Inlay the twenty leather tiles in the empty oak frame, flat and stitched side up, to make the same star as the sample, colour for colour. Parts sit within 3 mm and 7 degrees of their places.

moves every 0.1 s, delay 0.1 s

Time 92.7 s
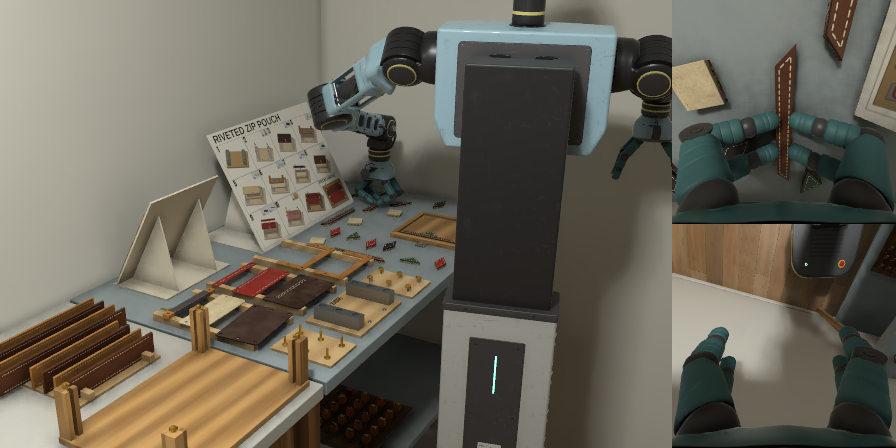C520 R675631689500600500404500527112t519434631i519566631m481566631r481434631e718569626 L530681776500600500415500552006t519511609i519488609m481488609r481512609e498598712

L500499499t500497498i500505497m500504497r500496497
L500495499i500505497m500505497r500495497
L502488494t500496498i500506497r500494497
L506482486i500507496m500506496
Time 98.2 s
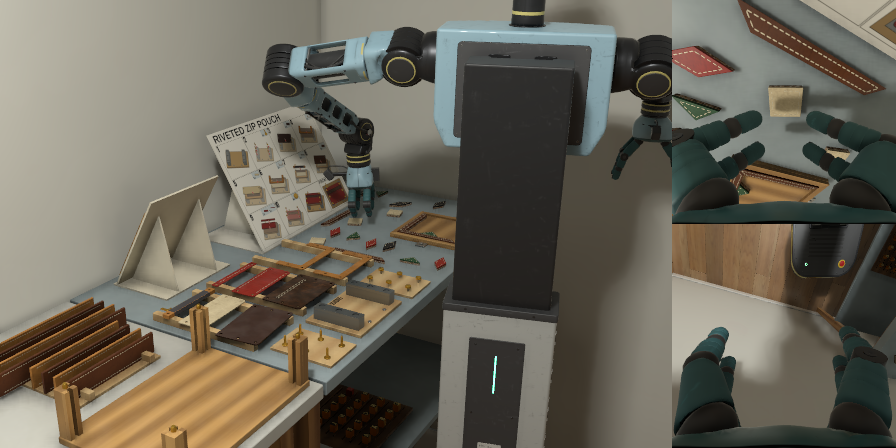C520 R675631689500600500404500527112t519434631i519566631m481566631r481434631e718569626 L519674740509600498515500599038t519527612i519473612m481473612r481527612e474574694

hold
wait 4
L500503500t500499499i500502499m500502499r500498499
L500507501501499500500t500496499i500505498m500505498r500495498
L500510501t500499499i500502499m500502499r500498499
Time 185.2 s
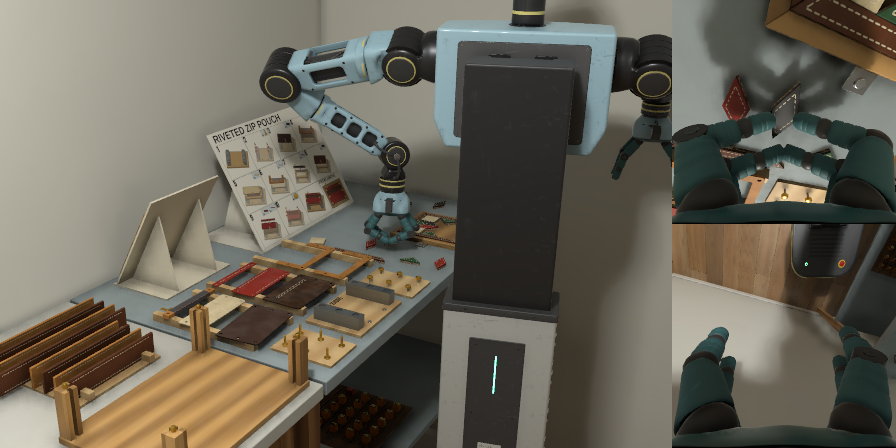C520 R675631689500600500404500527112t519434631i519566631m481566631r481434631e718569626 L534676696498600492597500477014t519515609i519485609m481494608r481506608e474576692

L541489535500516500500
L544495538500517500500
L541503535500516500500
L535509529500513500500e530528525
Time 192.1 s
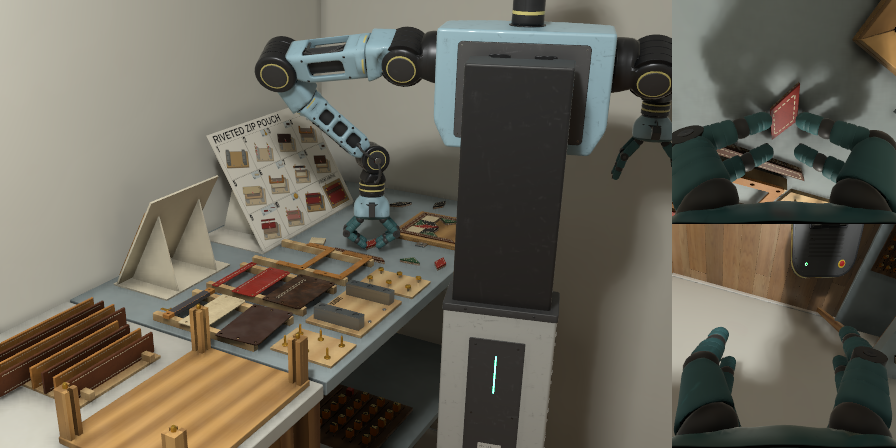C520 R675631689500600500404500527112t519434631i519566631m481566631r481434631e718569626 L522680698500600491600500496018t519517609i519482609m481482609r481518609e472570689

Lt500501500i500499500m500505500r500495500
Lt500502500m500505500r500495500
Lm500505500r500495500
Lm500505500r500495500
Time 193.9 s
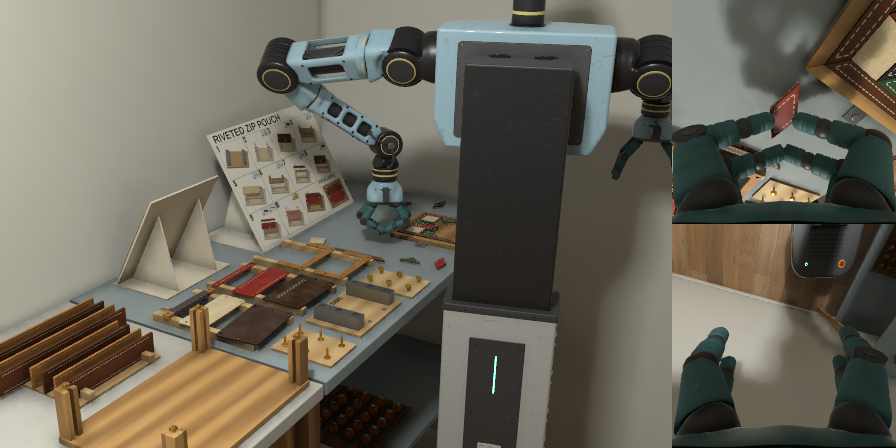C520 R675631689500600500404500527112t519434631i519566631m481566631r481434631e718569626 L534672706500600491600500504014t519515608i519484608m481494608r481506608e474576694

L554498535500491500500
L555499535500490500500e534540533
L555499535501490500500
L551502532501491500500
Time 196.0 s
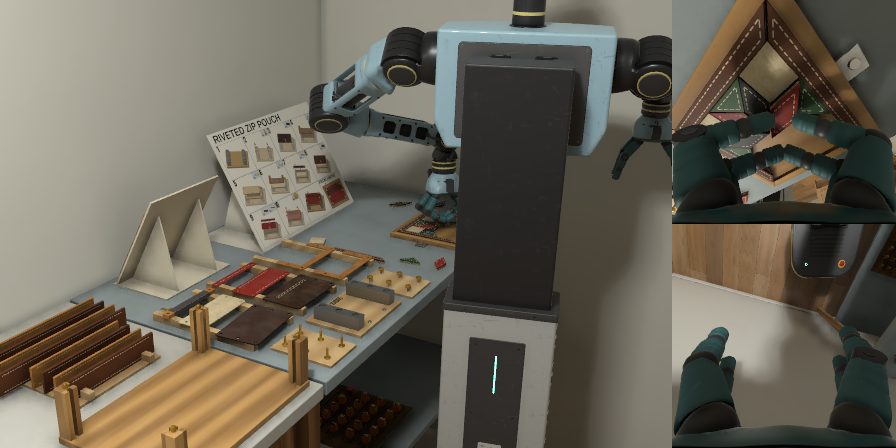C520 R675631689500600500404500527112t519434631i519566631m481566631r481434631e718569626 L568676728502600491597500525014t519515608i519484608m481494608r481506608e497599711

L499505500500502500500
hold
L499502500
hold
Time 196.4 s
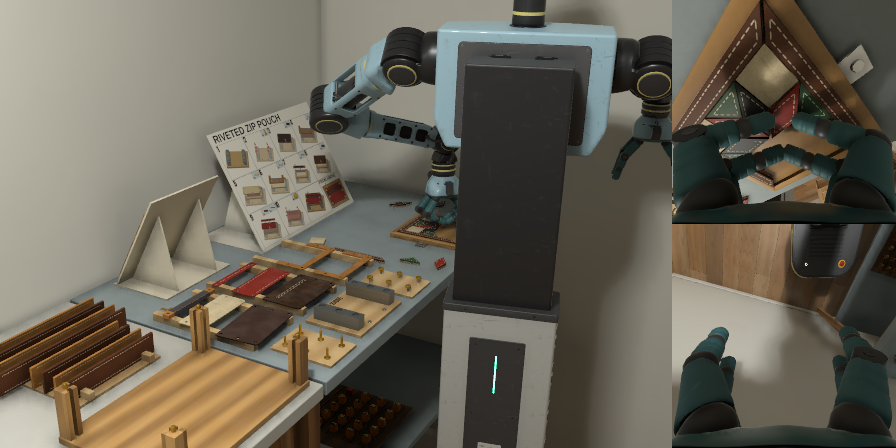C520 R675631689500600500404500527112t519434631i519566631m481566631r481434631e718569626 L568678728502600491597500524014t519515608i519484608m481494608r481506608e498599711

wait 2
Lt500498499i500503498m500502499r500498499
L499498499t500499500i500499500m500499500r500499500
Lt500502500i500498500m500498500r500502500
L500496499t500505500i500495500m500496500r500504500
L500494499t500507500i500494500m500488500r500513500
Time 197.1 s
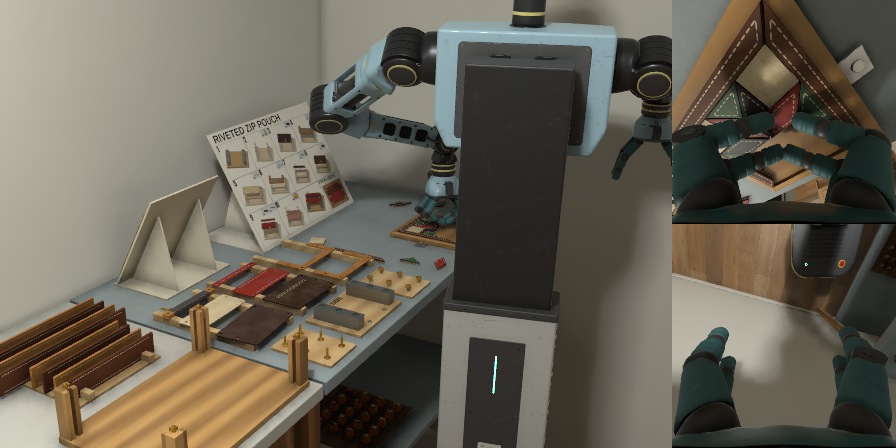C520 R675631689500600500404500527112t519434631i519566631m481566631r481434631e718569626 L568678728502600491597500524014t519514608i519484608m481493608r481506608e497599711

L498490498t500504500i500497500
L492484491498503500500m500490501r500510501
L485479481496507499500
L475478468492512499500i500500501
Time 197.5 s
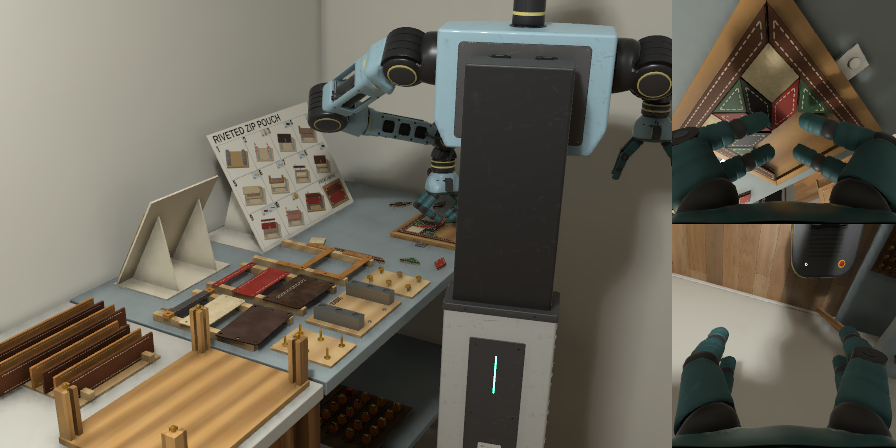C520 R675631689500600500404500527112t519434631i519566631m481566631r481434631e718569626 L567675728502600491597500523025t519520609i519479608m481482608r481518608e496598711

L466480456489517499500
L458486447486520499500r500501500
L454493440484523500500t500500501
L452498437483524501500
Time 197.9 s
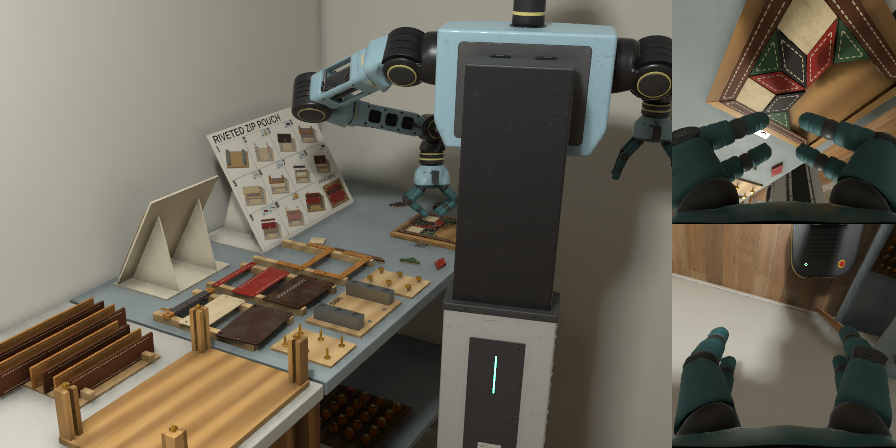C520 R675631689500600500404500527112t519434631i519566631m481566631r481434631e718569626 L557668715501598481600500506025t519520609i519479609m481480609r481520609e487591706

L452500436483524502500
L452500436483524503500
L453500437484523504500
L459500445486521504500
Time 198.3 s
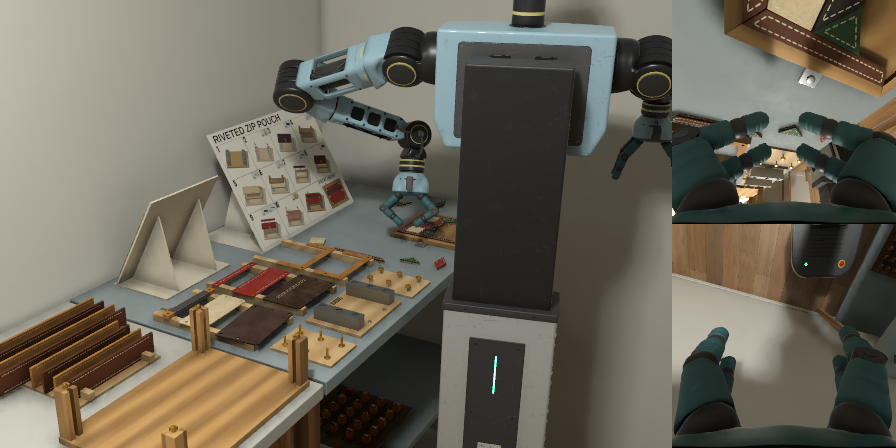C520 R675631689500600500404500527112t519434631i519566631m481566631r481434631e718569626 L541667694492593464598500479025t519520609i519479609m481480609r481520609e478583698

L466500454488517504500
L476501468491512503500
L485502479494508502500
L492501489
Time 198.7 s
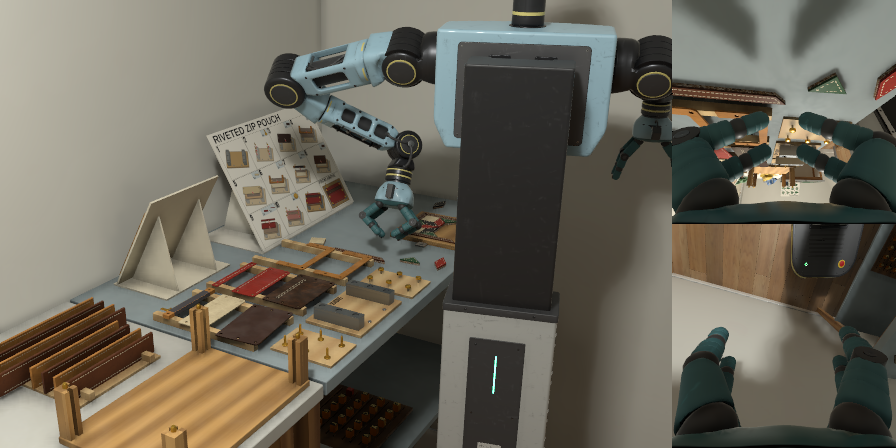C520 R675631689500600500404500527112t519434631i519566631m481566631r481434631e718569626 L529667678480587455591500459025t519520609i519479609m481480609r481520609e475580694

L496501495499502501500
hold
hold
L500500499
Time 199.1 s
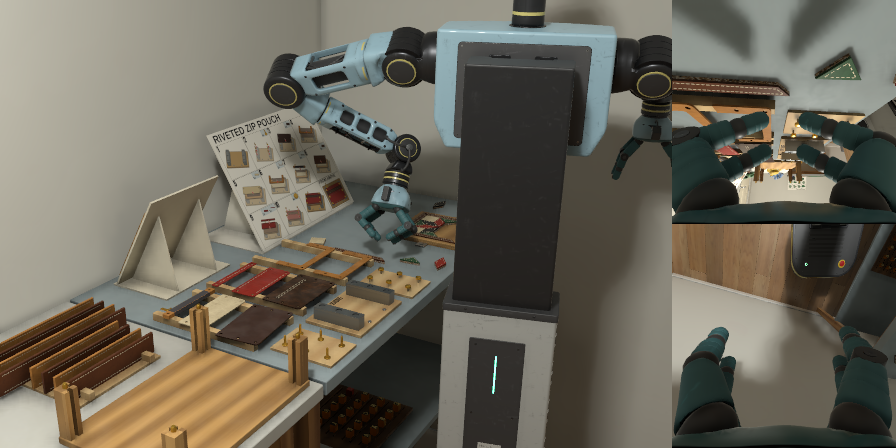C520 R675631689500600500404500527112t519434631i519566631m481566631r481434631e718569626 L527668675477585453589500455025t519520609i519479609m481480609r481520609e475580694

hold
Lt500498502i500501503m500500503r500500503
Lt500487511i500503514m500502514r500497514
Lt500473515i500507525m500506526r500493526
Lt500460511i500509526m500509527r500491527
Lt500455498i500509518m500509518r500491518
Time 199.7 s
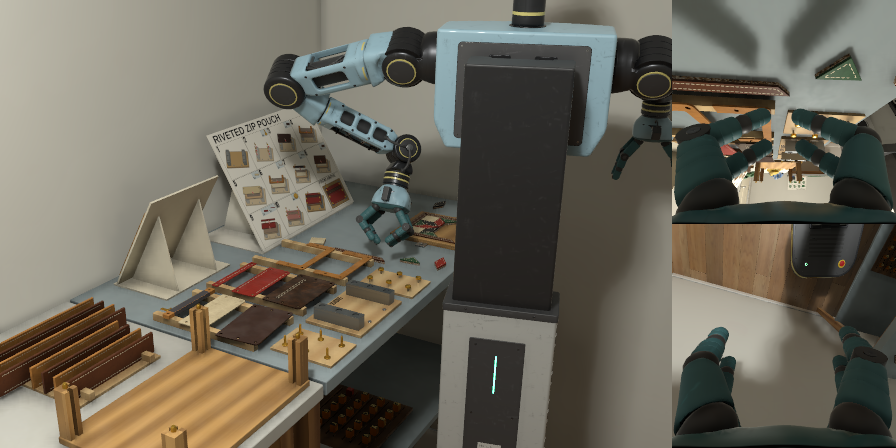C520 R675631689500600500404500527112t519434631i519566631m481566631r481434631e718569626 L527668675477585453589500455013t519510620i519481622m481480621r481519621e475580694

hold
Li500509501
Lt499486489i500509500m500503499r500498499
Lt497495495i500518494m500503495r500497495
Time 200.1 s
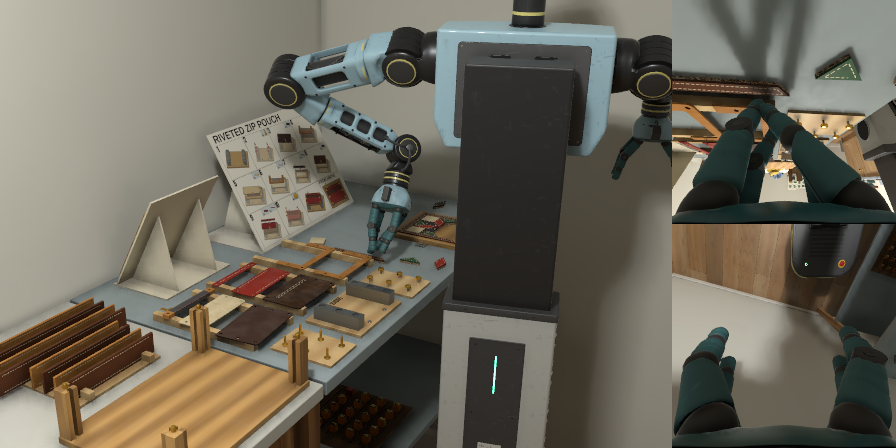C520 R675631689500600500404500527112t519434631i519566631m481566631r481434631e718569626 L527668675477585453589500455000t519481629i519470641m481488639r481511639e475580694

Lt489508500i500521483m500500483r500500483
Lt487516502i500518471m500501472r500499472
Lt488516502i500512468m500496470r500504470
Li500505478m500495479r500505479
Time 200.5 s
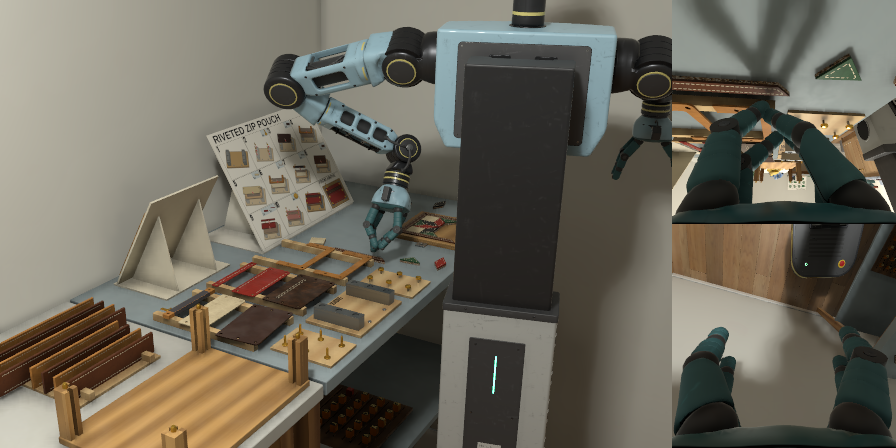C520 R675631689500600500404500527112t519434631i519566631m481566631r481434631e718569626 L527668675477585453589500455000t510488630i519480632m481492627r481508627e475580694

Lt495506500i500500489
Li500497497m500497496r500503496
Lt498500500i500499497m500499498r500501498
Li500500497
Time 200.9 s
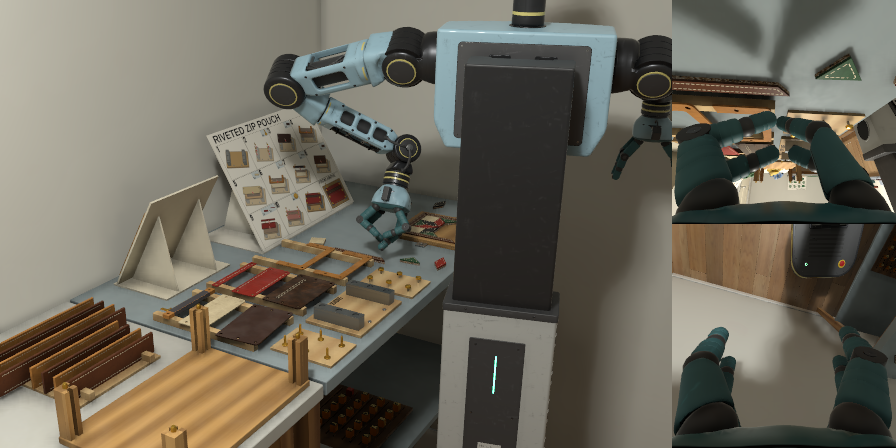C520 R675631689500600500404500527112t519434631i519566631m481566631r481434631e718569626 L527668675477585453589500455000t502499631i519485610m481487606r481513606e475580694

Li500502496
Lt499501501
Lt499501501i500502498
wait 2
L499506498
L499512497
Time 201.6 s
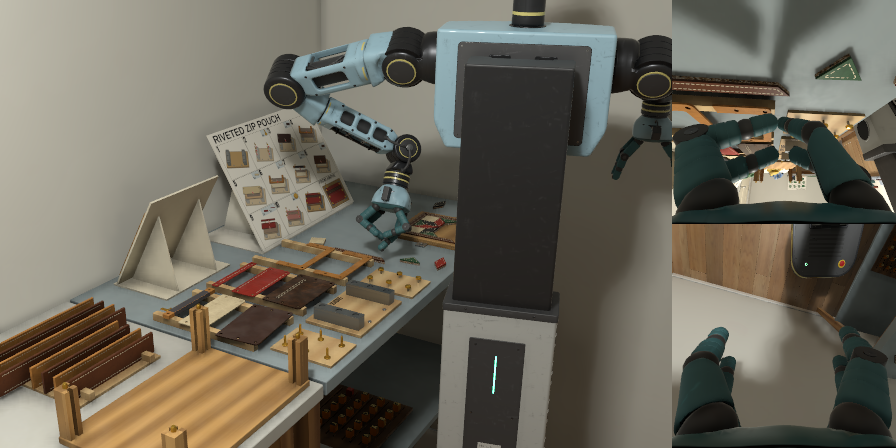C520 R675631689500600500404500527112t519434631i519566631m481566631r481434631e718569626 L527668675477585453589500455000t501500632i519487606m481487605r481513605e475580694

L498516497
L498516497
L498514498
L500512498
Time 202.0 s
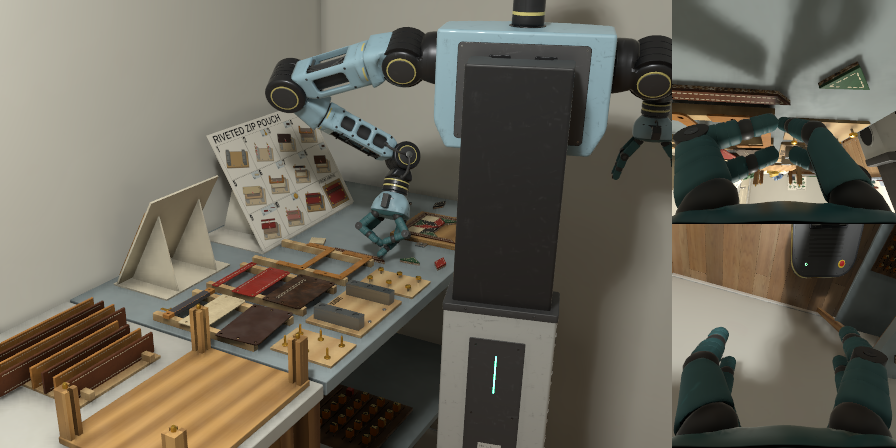C520 R675631689500600500404500527112t519434631i519566631m481566631r481434631e718569626 L526672675477585453589500455000t501500632i519487606m481487605r481513605e476583694

L500508499
L500506500
L501503503
L503501506
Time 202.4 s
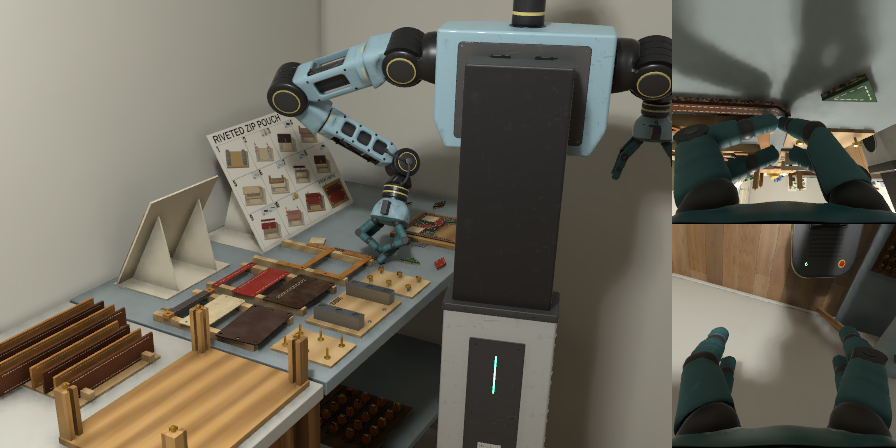C520 R675631689500600500404500527112t519434631i519566631m481566631r481434631e718569626 L526676675477585453589500455000t501500632i519487606m481487605r481513605e477585695

L505500510
L507501514
L507501517
L507500519
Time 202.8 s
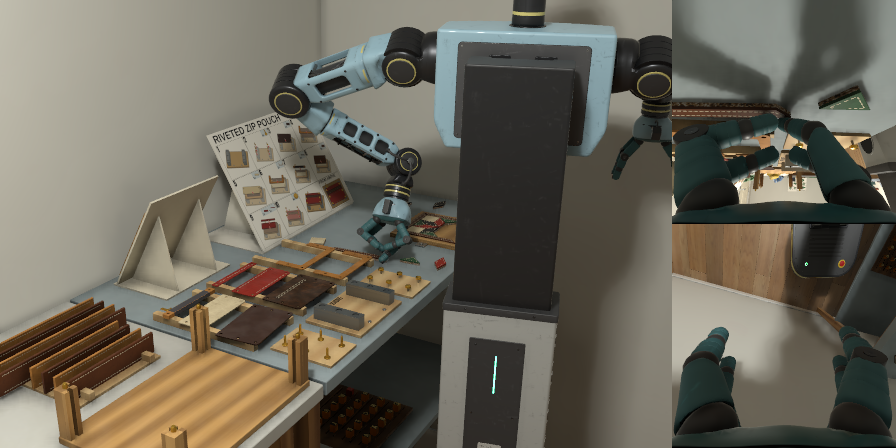C520 R675631689500600500404500527112t519434631i519566631m481566631r481434631e718569626 L528676679477585453589500455000t501500632i519487606m481487605r481513605e479586696

L505500520
L504500521
L503500521
L501500521
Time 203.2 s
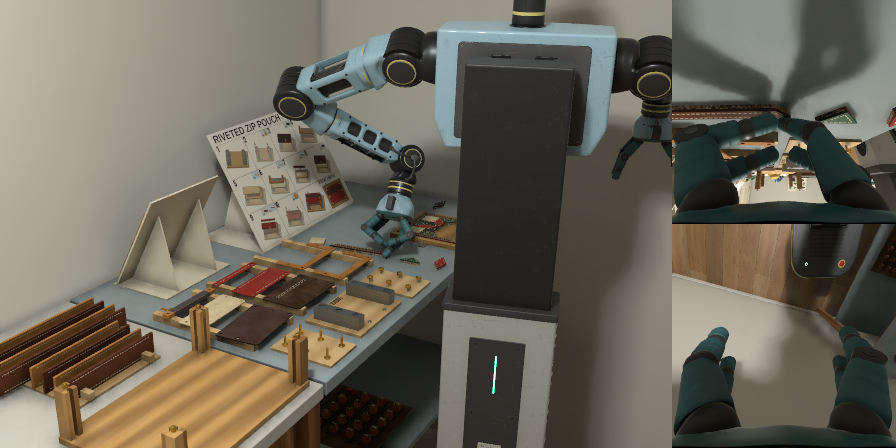C520 R675631689500600500404500527112t519434631i519566631m481566631r481434631e718569626 L530676685477585453589500455000t501500632i519487606m481487605r481513605e480587698

L500500521
L499500519
L499498512
L499494505
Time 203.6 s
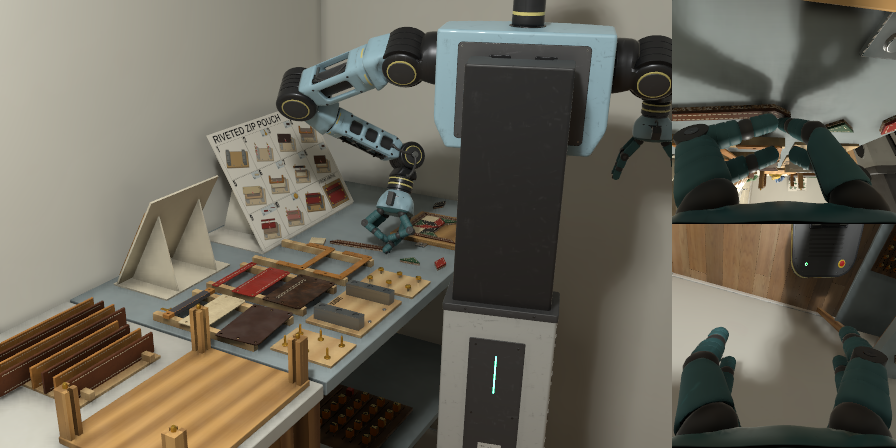C520 R675631689500600500404500527112t519434631i519566631m481566631r481434631e718569626 L530676692477585453589500455000t501500632i519487606m481487605r481513605e481588699

L500487500
L500482498
L499480498
L498482499
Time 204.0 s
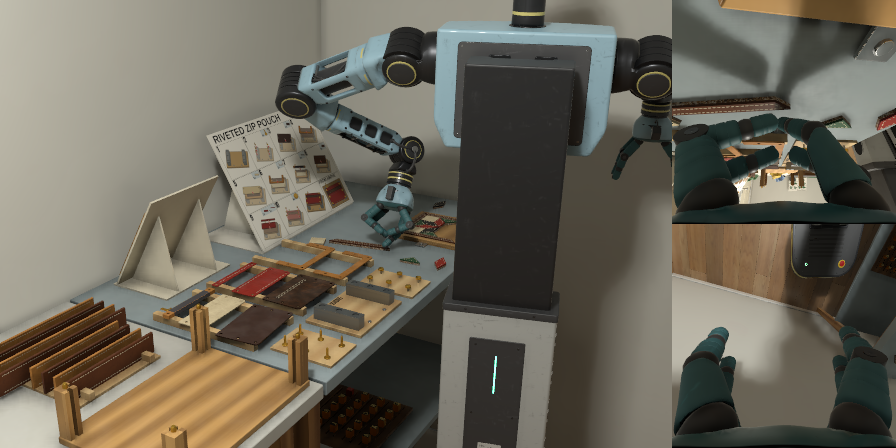C520 R675631689500600500404500527112t519434631i519566631m481566631r481434631e718569626 L530672693477585453589500455000t501500632i519487606m481487605r481513605e480585699

L499488499
hold
hold
hold
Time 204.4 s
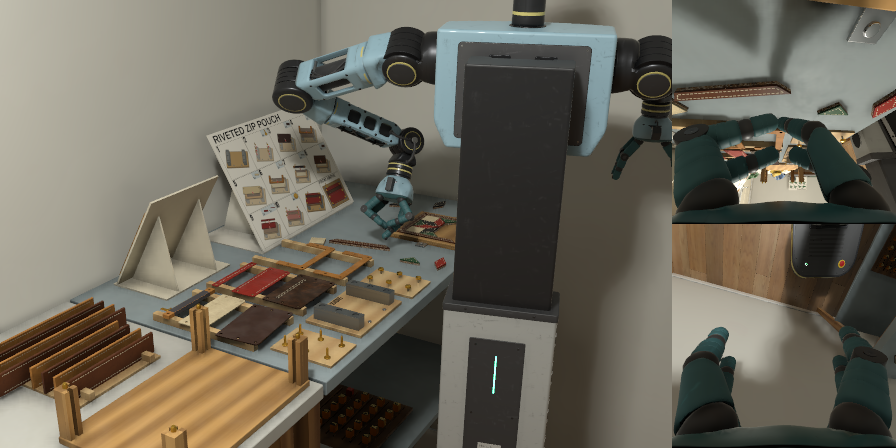C520 R675631689500600500404500527112t519434631i519566631m481566631r481434631e718569626 L530668693477585453589500455000t501500632i519487606m481487605r481513605e479584699

hold
Lt501503501i500498503m500498503r500502503
Lt505520505i500488515m500488515r500512515
Lt511542505i500468525m500468525r500532525
Lt514556500i500456523m500456523r500544523
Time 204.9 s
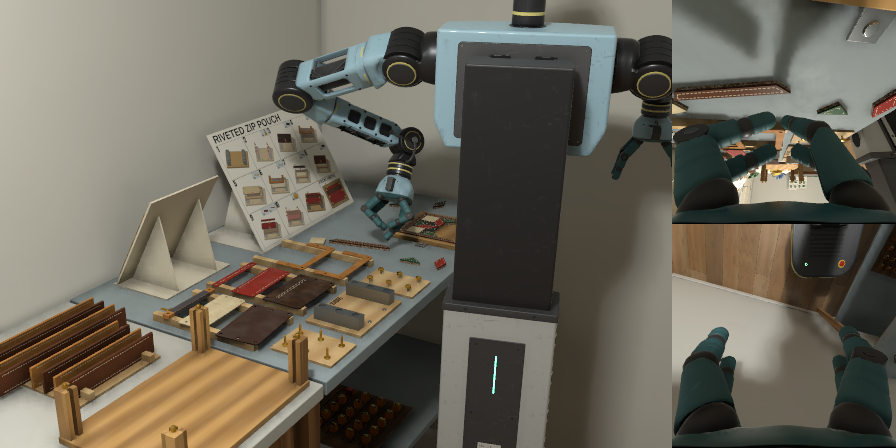C520 R675631689500600500404500527112t519434631i519566631m481566631r481434631e718569626 L530668693477585453589500455011t504510635i519482613m481482613r481518613e479584699

Lt511546496i500461514m500460514r500540514
Lt506530493i500475504m500475504r500525504
Lt504513495i500485499m500485499r500515499
hold
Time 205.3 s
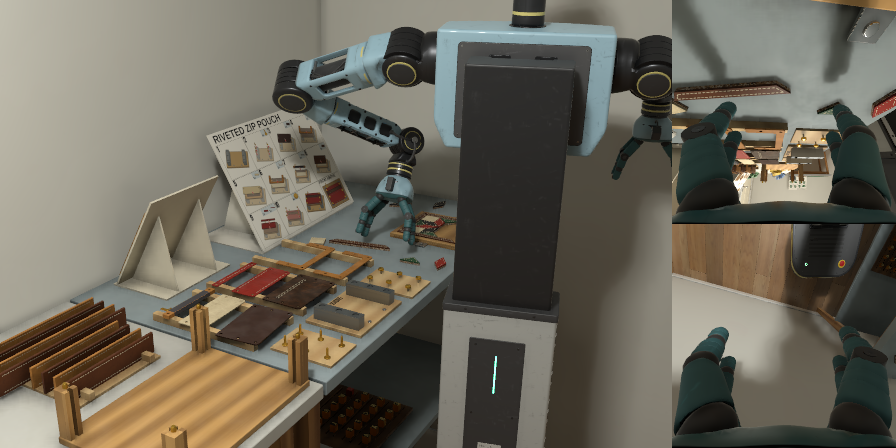C520 R675631689500600500404500527112t519434631i519566631m481566631r481434631e718569626 L530668693477585453589500455109t517564632i519438632m481439632r481561632e479584699

Lt502502499
L498500500501503499500t501489500i500510500m500511500r500489500
L496500501503510498500i500511500m500512500r500488500
L493499503506520496500t500489500i500511500m500511500r500489500
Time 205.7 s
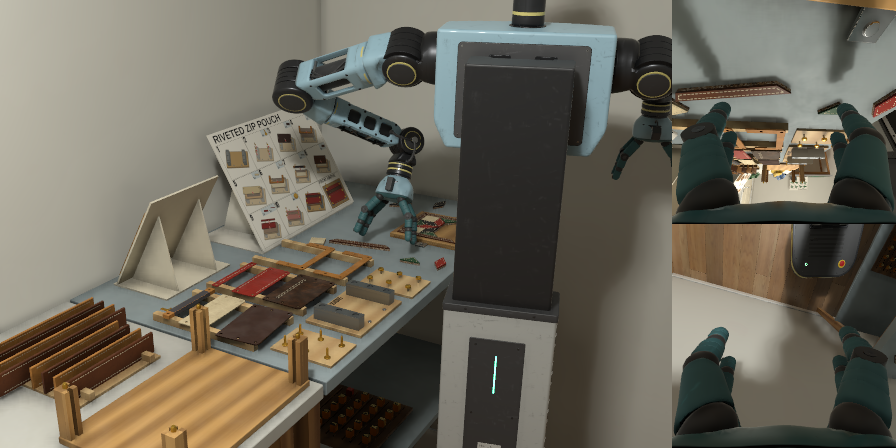C520 R675631689500600500404500527112t519434631i519566631m481566631r481434631e718569626 L530668693476586454589500454105t518560632i519439632m481440632r481560632e479584699

L490499504509530493500t500490499i500509499m500510499r500490499
L487499506511539490500t500490499i500510499m500511499r500489499
L485499507512545487500t500489495i500510498m500511495r500489495
L483499508511548485500t500487487i500511491m500512488r500488488
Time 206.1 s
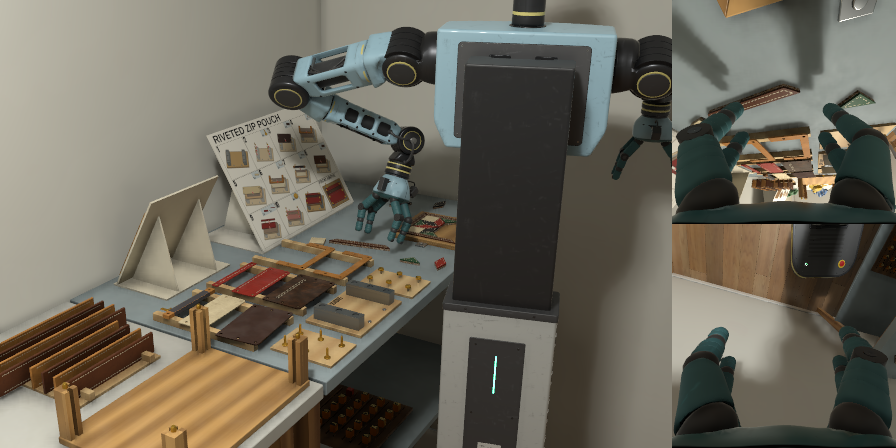C520 R675631689500600500404500527112t519434631i519566631m481566631r481434631e718569626 L526668696471592473567499425079t518547631i519451631m481453631r481547631e477581697

L482499508509549484500t500483482i500514485m500517482r500483482
L482502508506550482500t500486485i500516483m500514484r500486484
L482507509504550481500t500490489i500513486m500511488r500489488
L482512508502546483500t500492495i500509490m500509493r500491493
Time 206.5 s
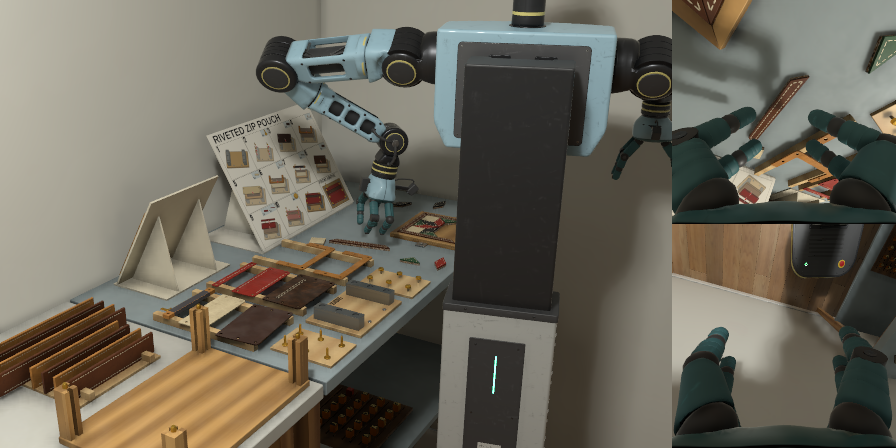C520 R675631689500600500404500527112t519434631i519566631m481566631r481434631e718569626 L521669699481598496515499401044t519528613i519468617m481470615r481530615e472570690

L484514507500539485500t500493497i500508494m500508496r500492496
L488513506499529489500t500497499i500507497m500502498r500498498
L492509504499520492500t500497499i500503498m500502499r500498499
L496505502499511495500i500503499m500502499r500498499
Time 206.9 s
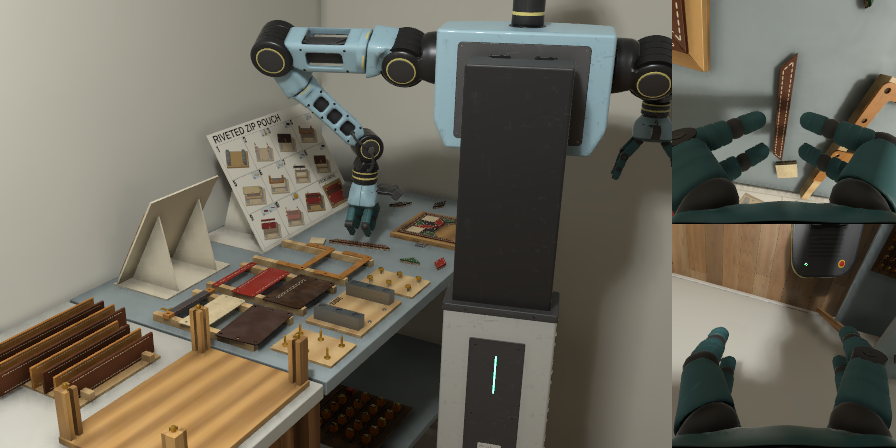C520 R675631689500600500404500527112t519434631i519566631m481566631r481434631e718569626 L516674702498600500469500405027t519522609i519478610m481477609r481523610e470561685

Lt500498499i500502498m500504498r500496498
L499501500t500499500i500501500m500501500r500499500
L499501499i500501500m500501500r500499500
L499502499
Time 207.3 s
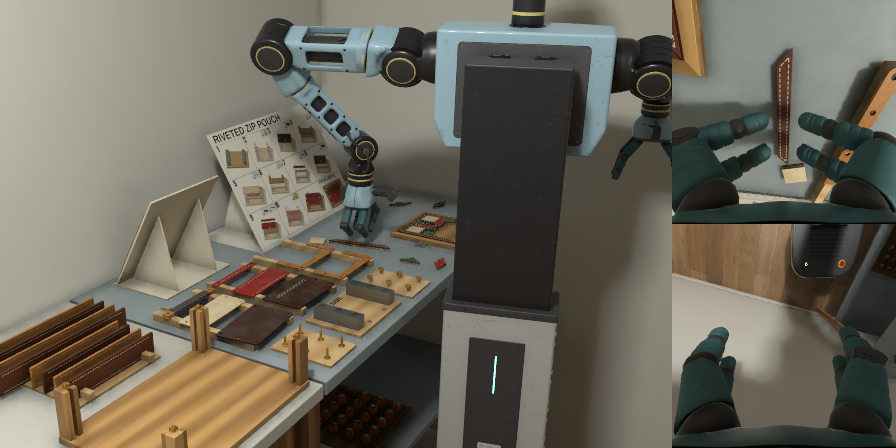C520 R675631689500600500404500527112t519434631i519566631m481566631r481434631e718569626 L516674703501600500465500406024t519520609i519479609m481479609r481521609e470560685

L500502499
hold
hold
hold
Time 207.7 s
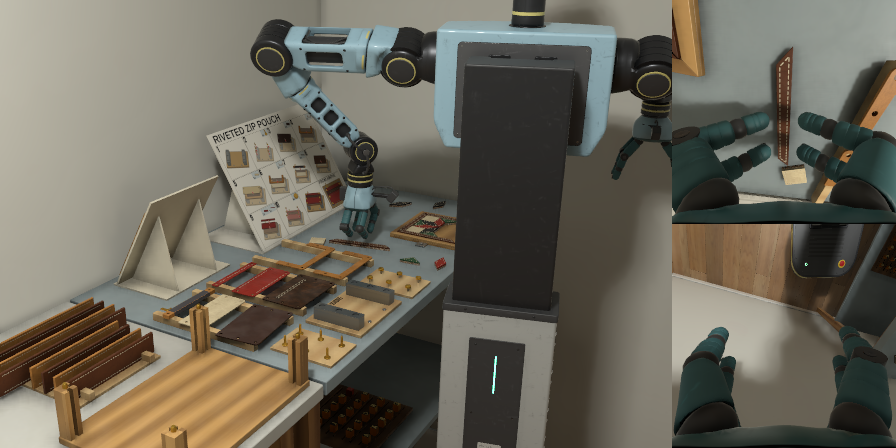C520 R675631689500600500404500527112t519434631i519566631m481566631r481434631e718569626 L515675703500600500465500406024t519520609i519479609m481479609r481521609e470561685

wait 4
L500504499t500499500i500501500m500501500r500499500
L500507499501501501500t500497498i500504498m500504498r500496498
L500511499t500499500i500501500m500501500r500499500
L500512499t500498499i500503499m500503499r500497499
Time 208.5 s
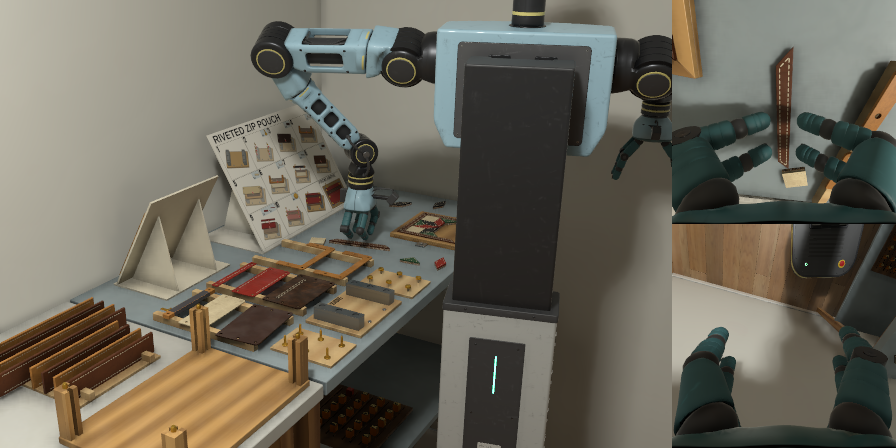C520 R675631689500600500404500527112t519434631i519566631m481566631r481434631e718569626 L516677703500600500465500406020t519518608i519482608m481482608r481518608e470563686

L499511499500500500500t500500501i500500501m500500501r500500501
L500509499t500498499i500503499m500503499r500497499
L499506500t500500501i500501500m500501500r500499500
L500504499t500498499i500503499m500503499r500497499
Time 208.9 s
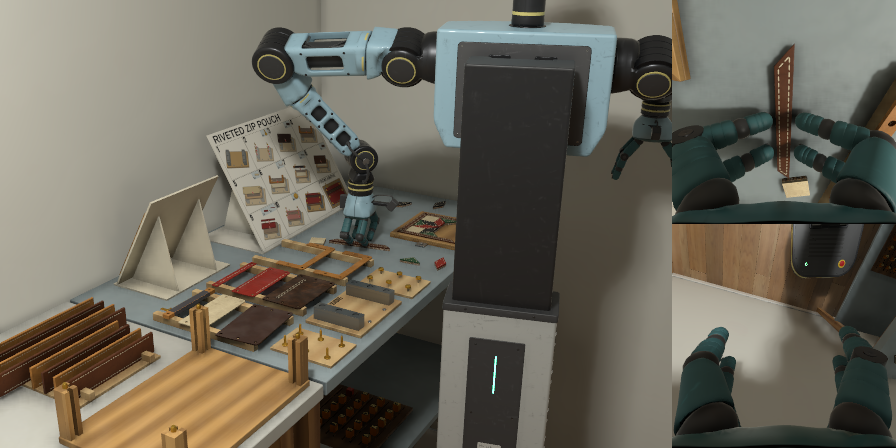C520 R675631689500600500404500527112t519434631i519566631m481566631r481434631e718569626 L515680703500600500465500406018t519517608i519483608m481483608r481517608e470565687

Lt500500501i500501500m500500501r500499500
Li500500501r500500501
hold
Li500499501
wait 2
Lt500495500i500505500m500505500r500495500
hold
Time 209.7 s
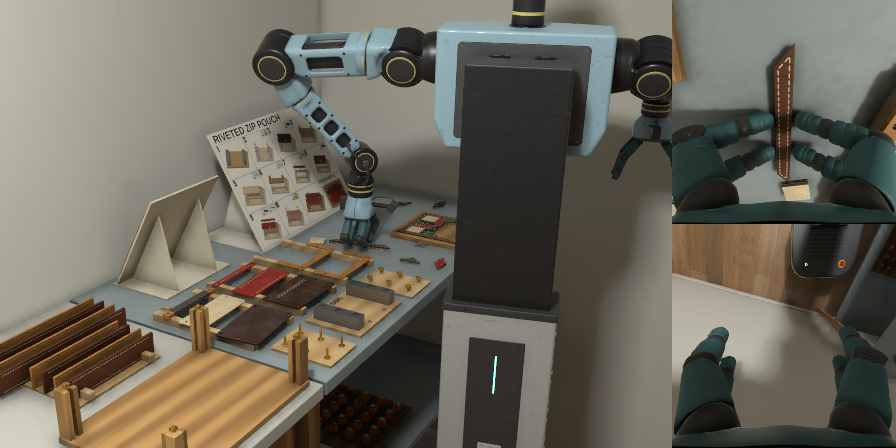C520 R675631689500600500404500527112t519434631i519566631m481566631r481434631e718569626 L515681703500600500465500407017t519517609i519483609m481483609r481517609e471566687

Lt500495500
Lt500495500i500505500m500505500r500495500
Lt500500499i500499500m500500501r500498500
Lt500499498i500502498m500502498r500498498
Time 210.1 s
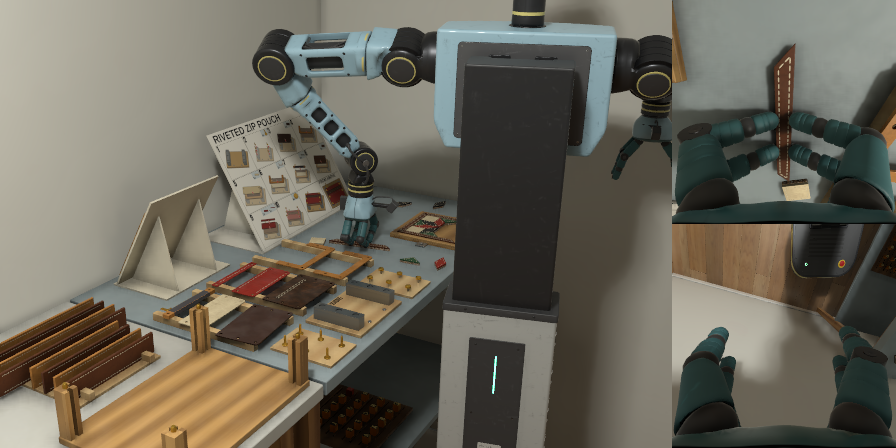C520 R675631689500600500404500527112t519434631i519566631m481566631r481434631e718569626 L515681703500600500465500406008t519512609i519488609m481488609r481512609e471566687

Lt500497498i500505497m500505497r500496497
Lr500495497
Lt500496499i500506498
Lt500496498i500506497m500506497r500494497
L500499500i500507496m500507496r500494496
L500495500t500495497i500508495m500507495r500493495
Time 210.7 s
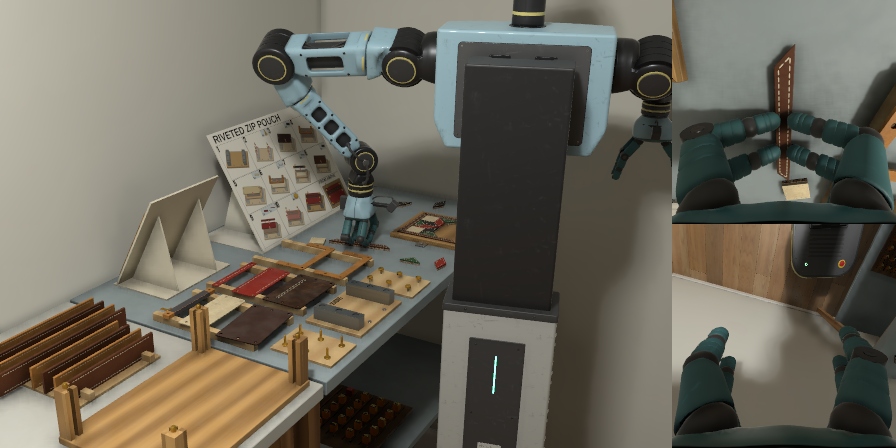C520 R675631689500600500404500527112t519434631i519566631m481566631r481434631e718569626 L515680703500600500465500406005t519510608i519489609m481489609r481511609e471566687

L506489501500497500500m500508495r500492495
L516483502500490500500
L531480505500481500500
L546479509500472500500
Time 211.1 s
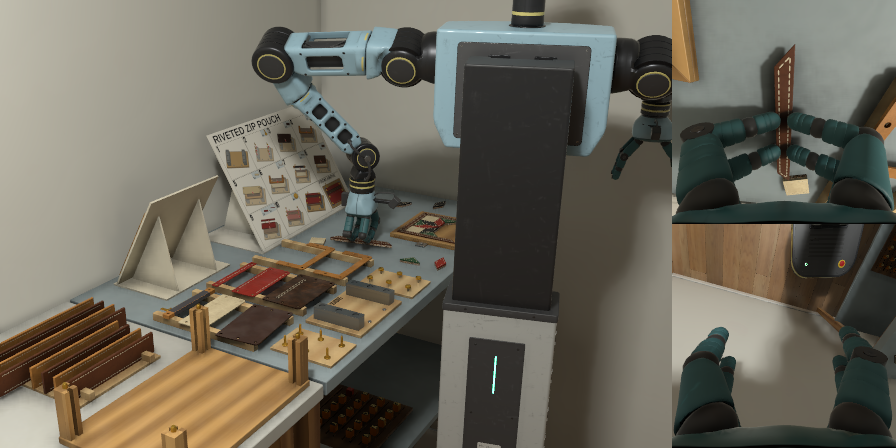C520 R675631689500600500404500527112t519434631i519566631m481566631r481434631e718569626 L517678703500600500468500405005t519510609i519489609m481489609r481510609e470564687

L559483511500464500500
L568489514500458500500e520548531
L574495515501455500500
L576498516501453500500
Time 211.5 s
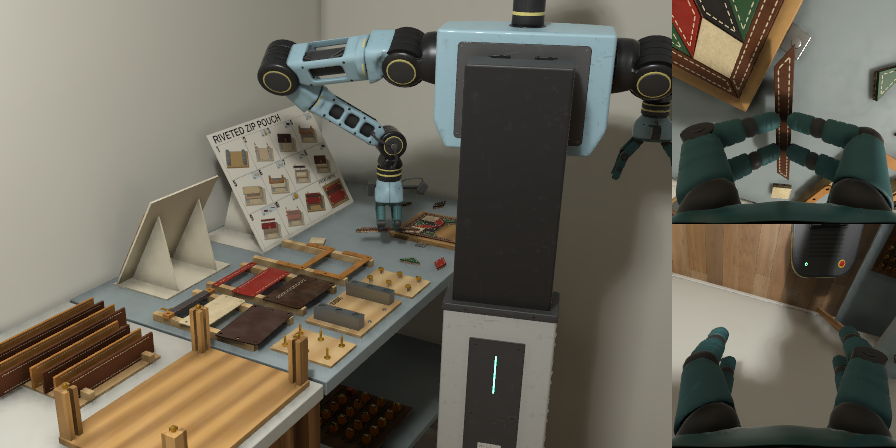C520 R675631689500600500404500527112t519434631i519566631m481566631r481434631e718569626 L538672707500600500512500401005t519510609i519489609m481489609r481510609e476579696

L577499515501453500500
L577499515501452499500
L571503513501456499500
L561509511500463499500
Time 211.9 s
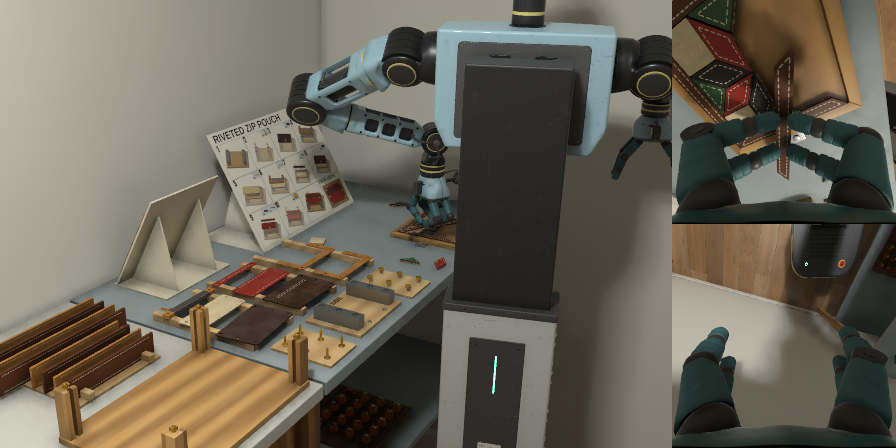C520 R675631689500600500404500527112t519434631i519566631m481566631r481434631e718569626 L561672712499600500557500418005t519510609i519489609m481489609r481510609e488594705

L545512507500472499500
L529511504501481499500
L515507502501489499500
L506503501
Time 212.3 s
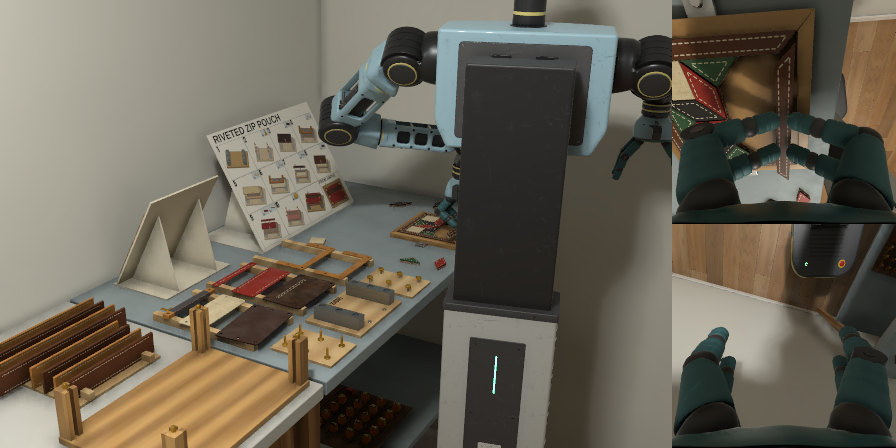C520 R675631689500600500404500527112t519434631i519566631m481566631r481434631e718569626 L579675715500600500584500446005t519510609i519489609m481489609r481510609e505607709

L502501500
hold
hold
hold
hold
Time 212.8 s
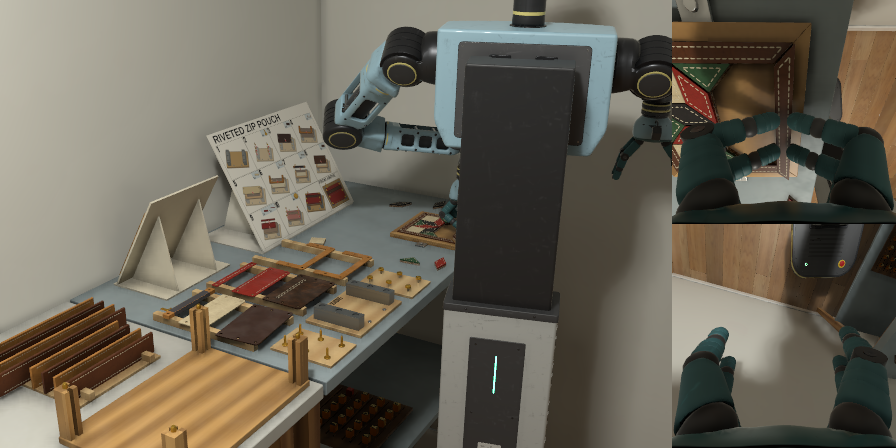C520 R675631689500600500404500527112t519434631i519566631m481566631r481434631e718569626 L580676716500600500585500448005t519510609i519489609m481489609r481510609e505607709

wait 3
L499500500
L498501500
L498503500500500501500
L499505499
L500506499
L500506499
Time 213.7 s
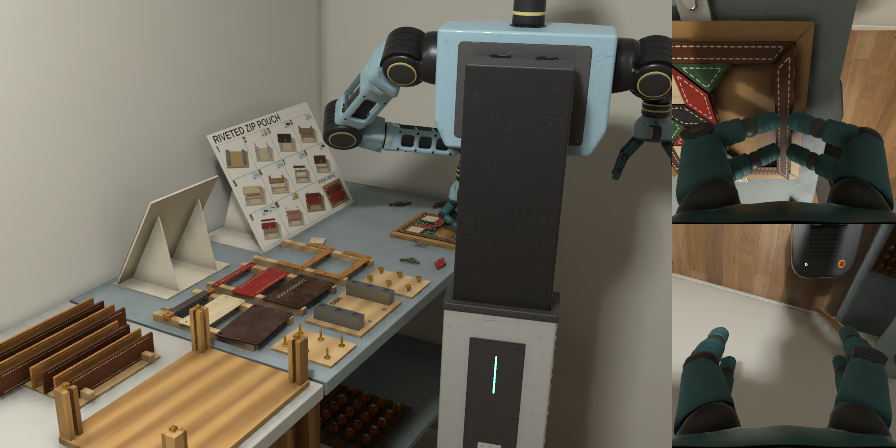C520 R675631689500600500404500527112t519434631i519566631m481566631r481434631e718569626 L580677716499600500585500448005t519510609i519489609m481489609r481510609e505608709

L500505499i500509493m500509493r500493495
hold
hold
hold
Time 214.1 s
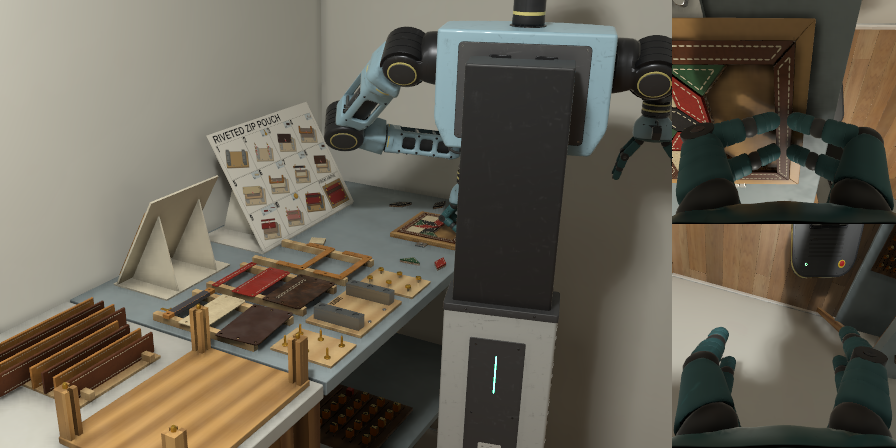C520 R675631689500600500404500527112t519434631i519566631m481566631r481434631e718569626 L580679716499600500585501448005t519510609i519489609m481489609r481510609e506608709

L499499499t500496497i500507495m500507495r500495496
L499498499t500499499i500502498m500502498r500498499
Lt500501500i500499500m500499500r500501500
L499497500t500503500i500496500m500496500r500503500
L499494500t500506500i500494500m500494500r500506500
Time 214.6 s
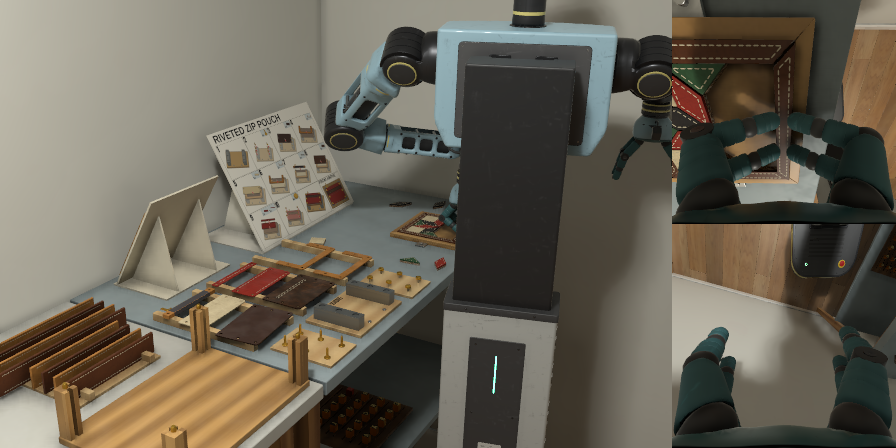C520 R675631689500600500404500527112t519434631i519566631m481566631r481434631e718569626 L580678716499600500585501448007t519511608i519488609m481488609r481511609e506608709

L500490501500499500500t500515502i500485502m500485502r500515502
L504486508499494500500t500514503i500486503m500486503r500515503
L509485518498488500500t500511503
L515489532498479501500
